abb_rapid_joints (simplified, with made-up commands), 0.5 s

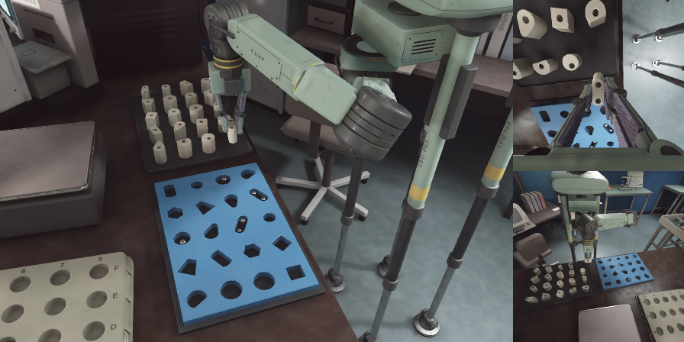R joints -66 107 63 128 60 99 28, 550 -25 102, 0 -1 -100, -99 13 0, 18. Torso joints 606. Base. Camera 753 801 659, -23 -73 -64, -95 31 0
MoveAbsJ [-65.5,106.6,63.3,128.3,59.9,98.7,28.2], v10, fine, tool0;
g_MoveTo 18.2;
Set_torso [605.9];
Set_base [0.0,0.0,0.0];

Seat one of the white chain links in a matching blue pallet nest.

MoveAbsJ [-84.5,104.1,62.8,127.3,61.5,101.6,21.7], v300, fine, tool0;
g_MoveTo 10.6;
Set_base [0.0,-0.1,0.0];
